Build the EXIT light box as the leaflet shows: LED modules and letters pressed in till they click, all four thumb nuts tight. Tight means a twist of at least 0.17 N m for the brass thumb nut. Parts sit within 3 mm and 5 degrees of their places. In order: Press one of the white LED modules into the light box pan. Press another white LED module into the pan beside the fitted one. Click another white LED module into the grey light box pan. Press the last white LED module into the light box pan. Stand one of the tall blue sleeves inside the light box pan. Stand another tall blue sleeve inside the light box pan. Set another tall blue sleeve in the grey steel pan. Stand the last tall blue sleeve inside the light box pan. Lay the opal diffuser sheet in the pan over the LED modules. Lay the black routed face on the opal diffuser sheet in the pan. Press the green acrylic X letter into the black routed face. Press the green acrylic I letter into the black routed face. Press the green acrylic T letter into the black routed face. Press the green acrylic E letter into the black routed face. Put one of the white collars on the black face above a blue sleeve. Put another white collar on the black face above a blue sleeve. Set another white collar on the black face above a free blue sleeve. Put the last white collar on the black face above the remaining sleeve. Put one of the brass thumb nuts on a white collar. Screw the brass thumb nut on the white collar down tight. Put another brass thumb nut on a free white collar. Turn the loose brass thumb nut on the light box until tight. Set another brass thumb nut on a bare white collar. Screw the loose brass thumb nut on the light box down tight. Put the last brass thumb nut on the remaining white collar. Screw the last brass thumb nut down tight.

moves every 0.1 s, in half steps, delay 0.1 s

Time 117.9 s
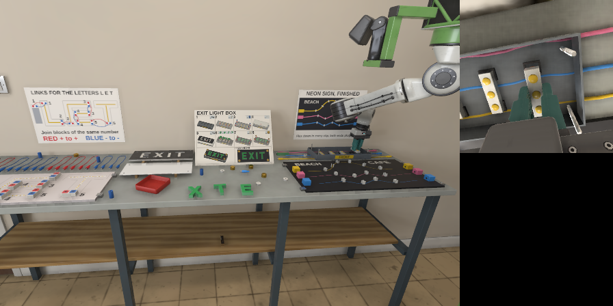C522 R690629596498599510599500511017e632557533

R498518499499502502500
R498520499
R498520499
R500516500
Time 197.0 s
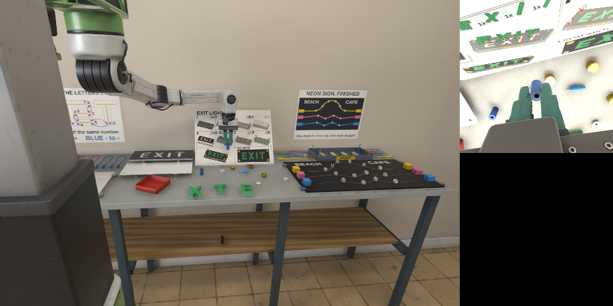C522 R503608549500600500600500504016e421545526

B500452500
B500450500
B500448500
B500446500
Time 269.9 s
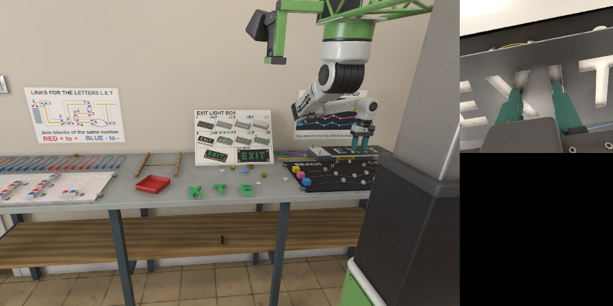C522 R669613553500600500599500511040e587560539

R492498586
R493498594e517470515
R492500596e524468515
R495498592e531470512
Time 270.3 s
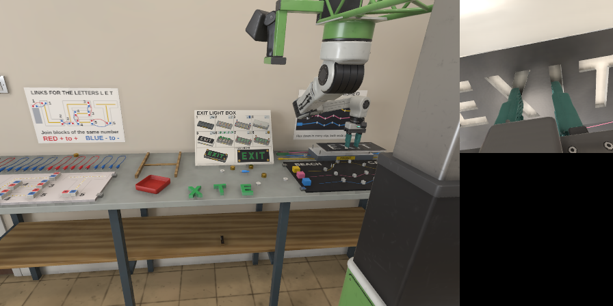C522 R668614570500600500599500511040e590556541

R495504578e531478508
R495508561e528484506
R496512536502502501500e519492501
R498508516e510496500
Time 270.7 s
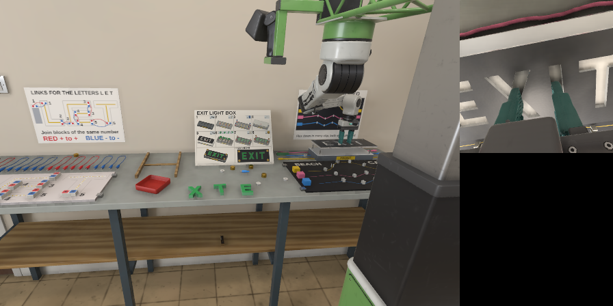C522 R666616587500600500599500511040e597551543

R502504504
R500500500
hold
hold
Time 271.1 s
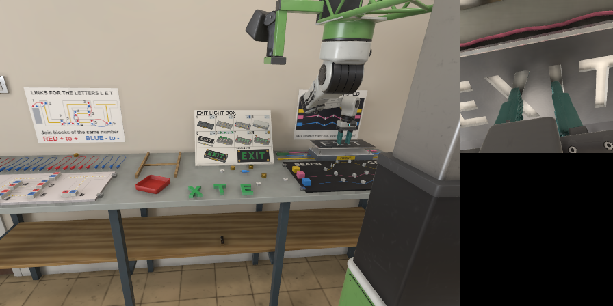C522 R666617589500600500600500510040e598550543

R501500498
R501504498
R500508500500498500500
R500510500
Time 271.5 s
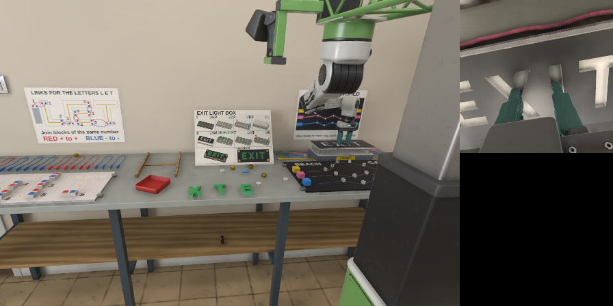C522 R666618589500600500599500510040e598551543

R501510498
R501510498
R500506500
R500504500
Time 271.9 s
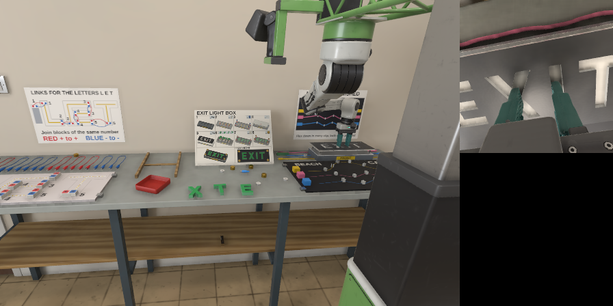C522 R666621589500600500599500511040e599552542

hold
hold
hold
R498500499
R500506500
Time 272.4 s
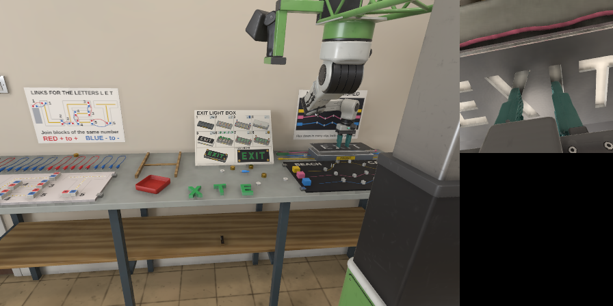C522 R666622589500600500599500511040e599552542

R500514500
R501516498
R500514500
R500510500500500500510
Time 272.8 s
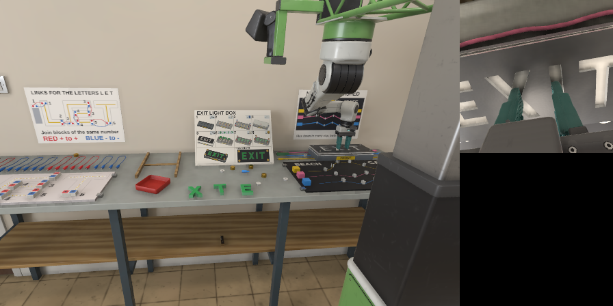C522 R666625589500600500599500511040e600554541

R500504500500500500506
hold
hold
hold
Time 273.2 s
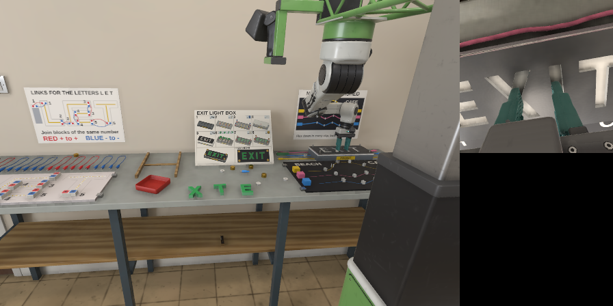C522 R666627589500600500599500511040e601554541

hold
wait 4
R501502498
hold
hold
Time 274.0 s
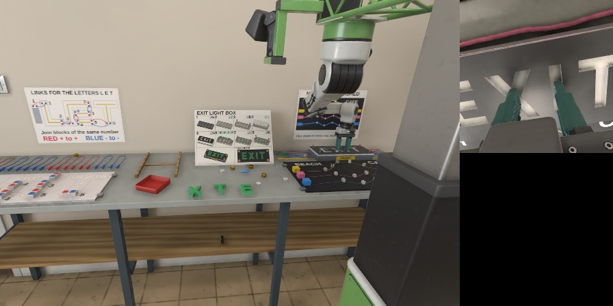C522 R666627589500600500599500511046e601554541

hold
R500488500
R498474499
R495456496
R487448493500500500504
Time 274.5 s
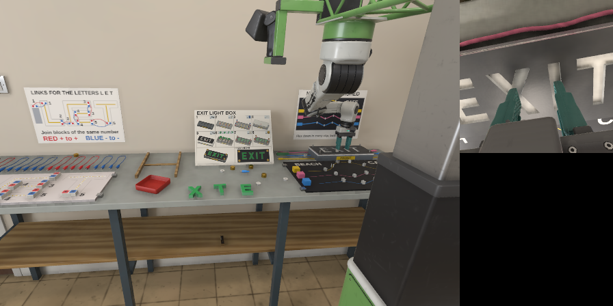C522 R666624589500600500599500511046e600554541

R469450485e449488510
R447464474500498500500e428498504
R426480466e409514493
R412492458498498499500e397524482
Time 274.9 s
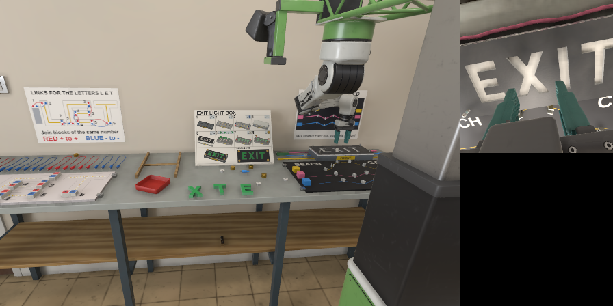C522 R662615587500600501599500511050e589552543

R404500452497498500500e396528474
R402500451499498502500e399526466
R402502451499498502500e402522461
R404502452497496500500e404518455
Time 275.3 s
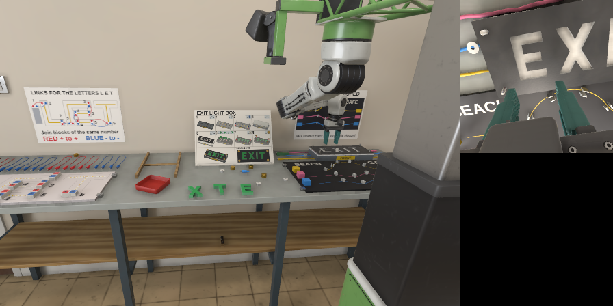C522 R641613577500600501599500513050e567557537

R404502452e408518450
R405500451e410516444
R402500451499498502500e413512439
R404500452e417508435
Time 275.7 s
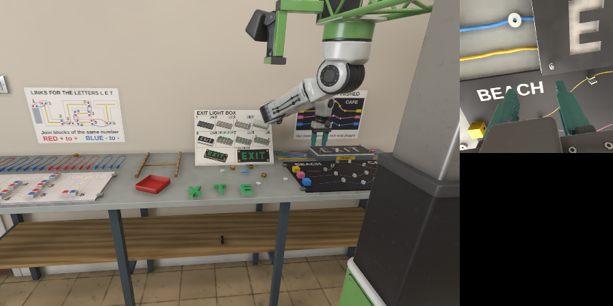C522 R620614567501600500599499514050e547561527

R404502452500498500500e418506428
R404502452498498499500e421502425
R402500451497496500500e426498422
R404500452e432496416
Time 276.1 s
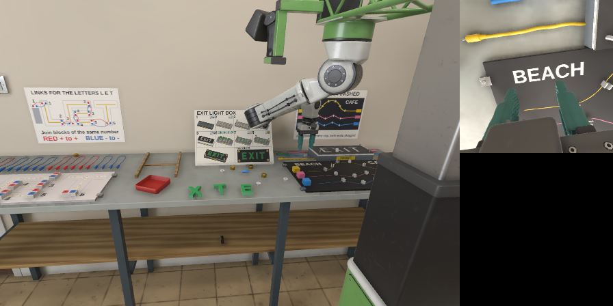C522 R599614556501600501599499516050e530562512

R404500452499498502500e436492411
R404500452e440486409
R405500453500498500500e445484406
R405500453e452482403
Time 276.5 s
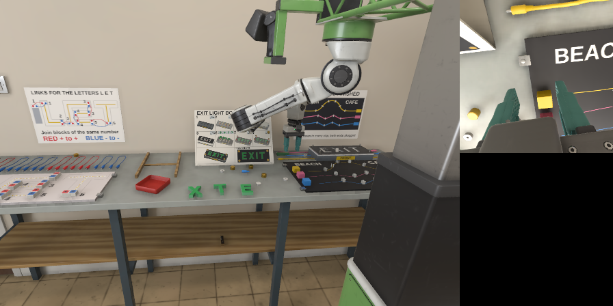C522 R579614546500600501598500518050e516560493

R402500454497496500500e459480403
R404498452e465476405
R405498453500498500500e470472404
R407500455500498500500
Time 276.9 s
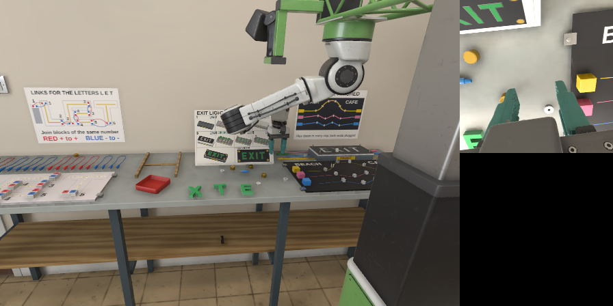C522 R558614536500600500598500520050e507556471

R410500457
R421500462499498502500
R441498472
R464500481500498500500
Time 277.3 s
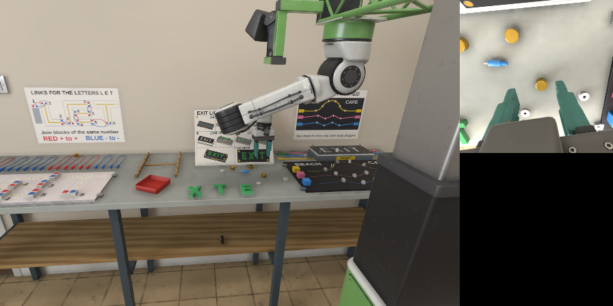C522 R539614527500600500598500521050e503551453

R483500490
hold
hold
hold
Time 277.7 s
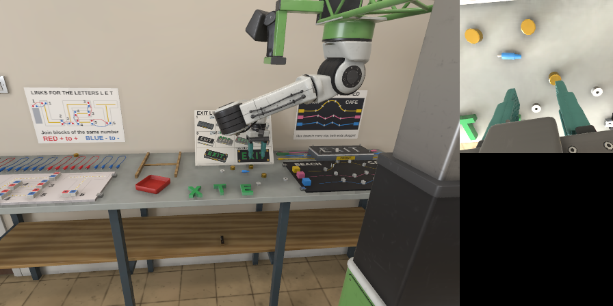C522 R534614524501600500598499522050e503550448

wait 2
B499502500
B496506500
B493511500
B491516500
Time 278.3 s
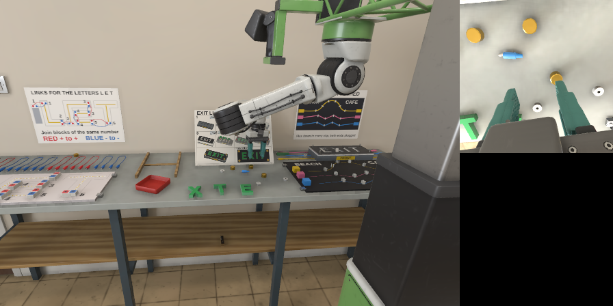C522 R533614523500600500598500522050e502550447

B489520500
B487524500
B485528500
B483531500
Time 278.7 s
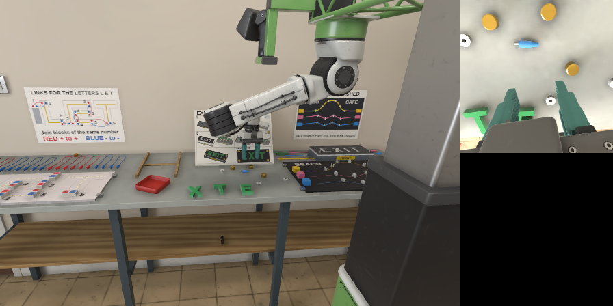C522 R525614518500600500598500522050e493550441

B481534500
B480536500
B480538500
B479539500
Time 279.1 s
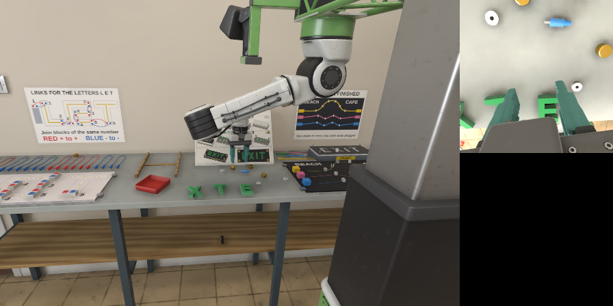C522 R513614509500600500598500522050e480550431

B478540500
B478540500
B479538500
B479537501
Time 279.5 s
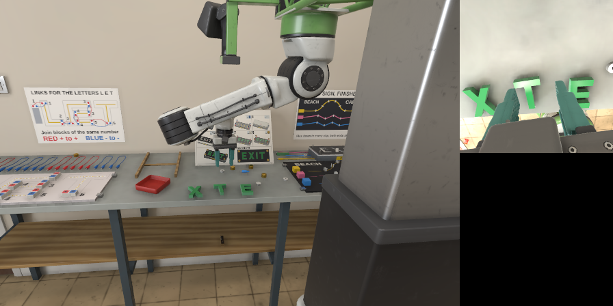C522 R494614496500600500598500522050e463550420

B480536501
B482534500
B483530500
B485527500
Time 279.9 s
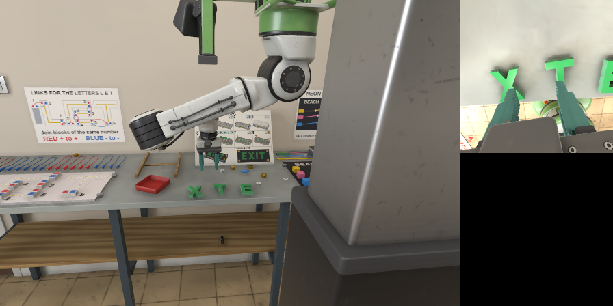C522 R479614486500600500598500522050e448550409

B487523500
B490519500
B492515500
B494510500
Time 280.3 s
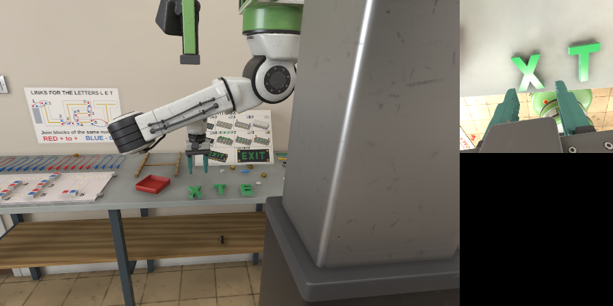C522 R470614479500600500598500522050e438550402

B497505500
hold
hold
hold
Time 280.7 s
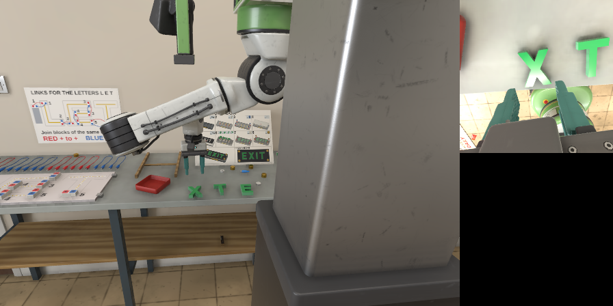C522 R467614477500600500598500522050e436550400

R500508500
R500522500500502500500
R500540500500504500500
R500554503500504500500
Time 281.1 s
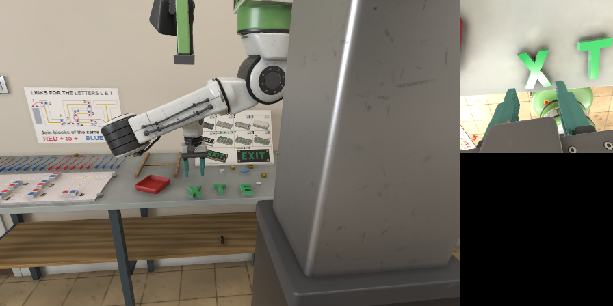C522 R467617477500600500598500521050e436551400

R500562503500504500500
R500562500
R500552500500502500500
R500542500
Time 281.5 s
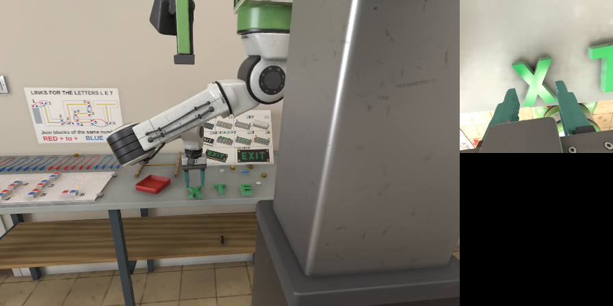C522 R467630477500600500598500519050e439557400

R500528500
R500516500
R500506500
hold
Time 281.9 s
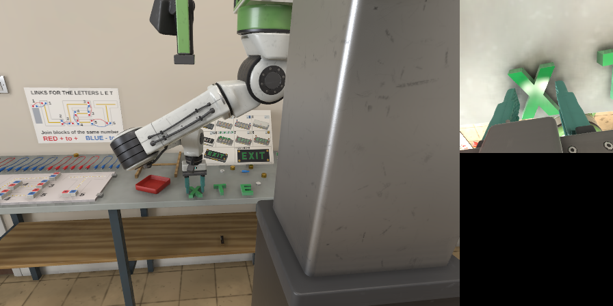C522 R467636477500600500598500518050e440560401

hold
R500500500500500500460
R500500500500500500460
R500498500500500500460
hold
R500498500500500500460
R501500498500500500461
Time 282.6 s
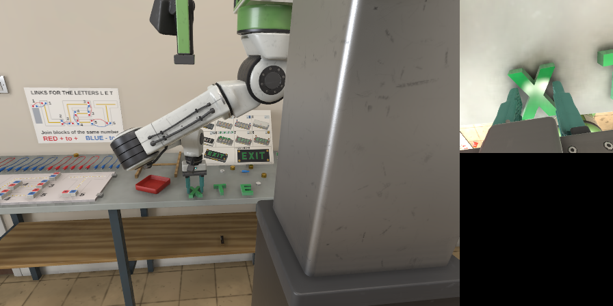C522 R467635477500600500598500518039e440560401

hold
hold
hold
hold
R500488500
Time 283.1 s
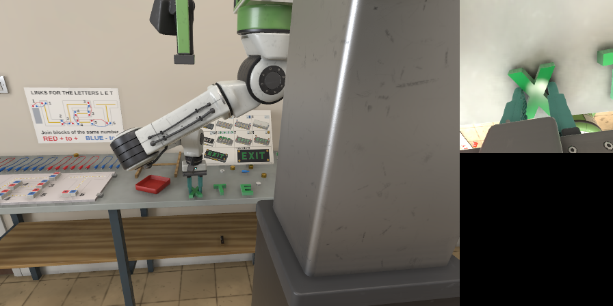C522 R467635477500600500598500518031e440560400

R500474500
R500452500
R502434501e482464501
R505422504
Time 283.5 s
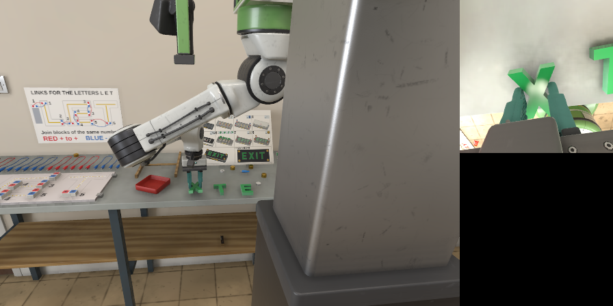C522 R467628477500600500598500518031e439558400

R511422508
R528440523
R547460537500502500500
R570480553
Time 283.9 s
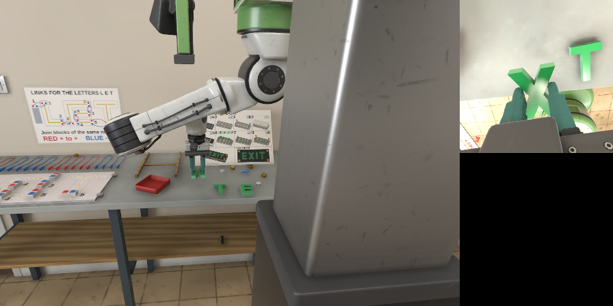C522 R471614481500600500598500518031e436551404

R582492564500502500500
R587498568500502500500e521514611
R588500569500504500500
R588500569
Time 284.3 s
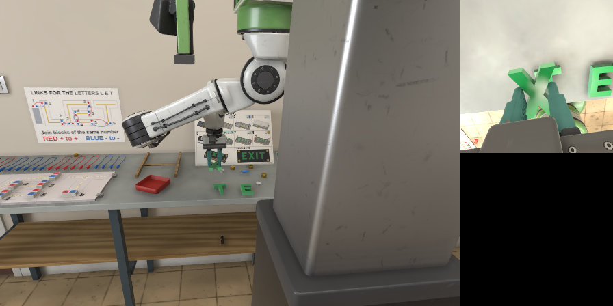C522 R486612492500600499599500517031e438554425

R588500569503502500500
R589498567503502500500
R588498569e555500602
R588500569500504500500
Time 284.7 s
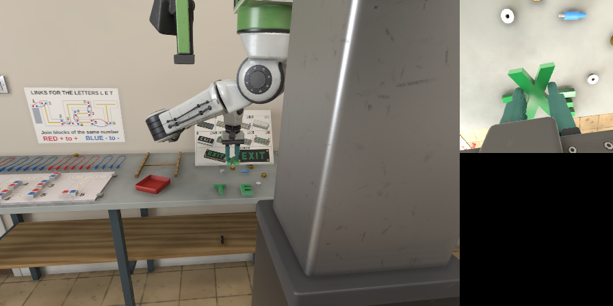C522 R508612509500600500599500515031e448557448

R588500569
R588498569
R587498568503502500500
R580498563e571488569
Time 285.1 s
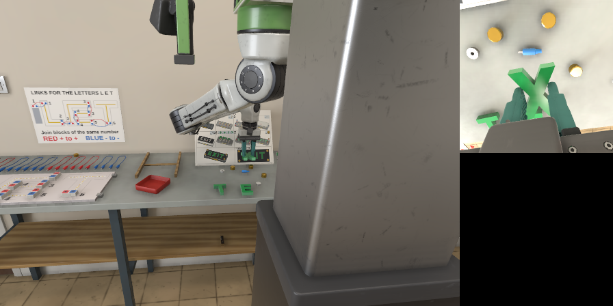C522 R526612524500600499599500513031e462556468

R572498557503502500500e565484560
R553498543
R533500526500502500500
R515498513
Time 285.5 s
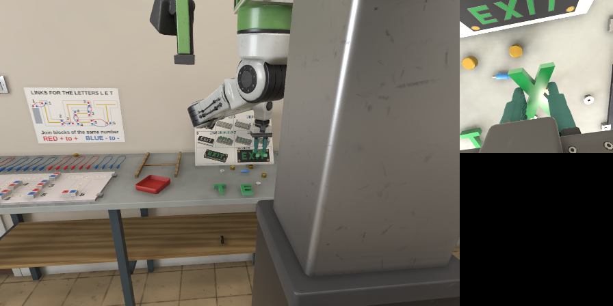C522 R540612535500600500599500512031e476554481

hold
hold
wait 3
R498500499
hold
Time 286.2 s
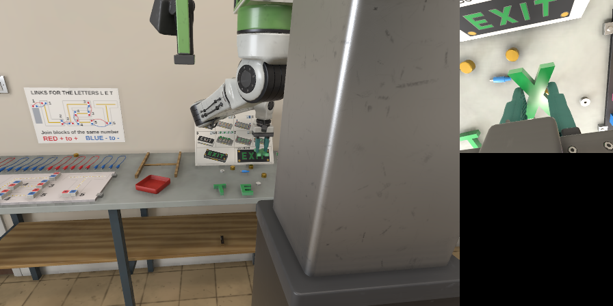C522 R541612536500600500599500511031e478554483

R498500499
hold
hold
hold
B501496500
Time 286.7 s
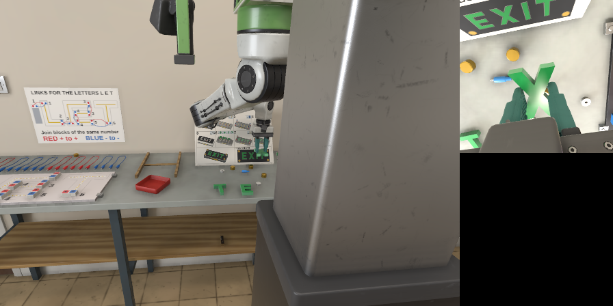C522 R541612536500600500599500511031e478554482

B503489500
B506482500
B509475500
B511467500
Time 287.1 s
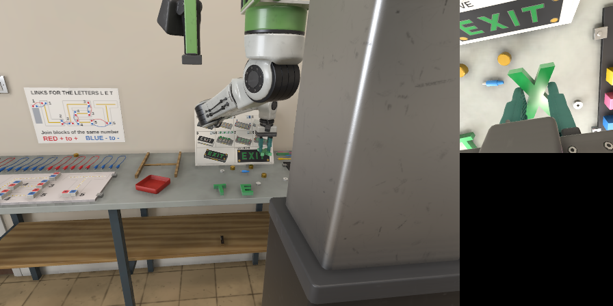C522 R547612538500600500599500511031e483554484

B512460500
B514455500
B517450500
B518444500
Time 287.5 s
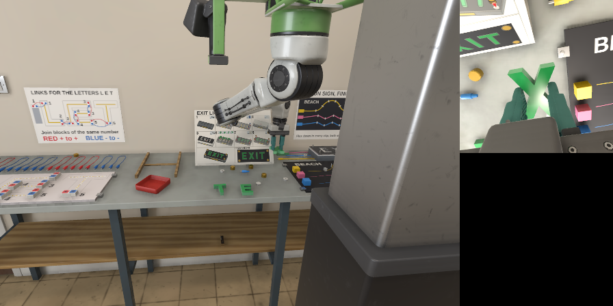C522 R565612546500600500599500511031e499554492

B519440499
B520438499
B521436500
B521434500
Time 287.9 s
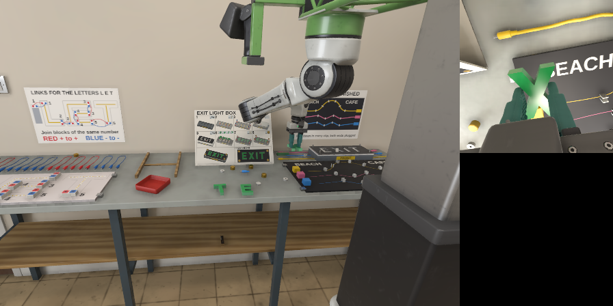C522 R591612558500600500599500511031e525554503

B521434500
B521435500
B520437500
B519440500
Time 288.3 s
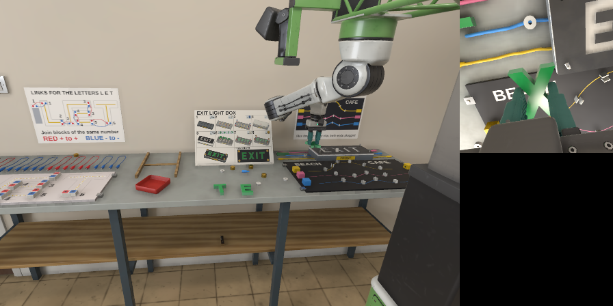C522 R619612571500600500599500511031e553554516

B518443499
B517447499
B516453500
B514459500
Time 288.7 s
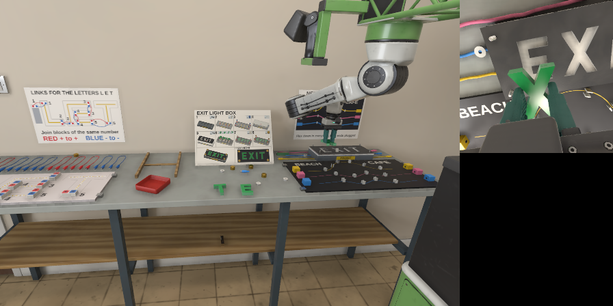C522 R643612581500600500599500511031e578554527

B511465500
B509471500
B507479500
B504487500
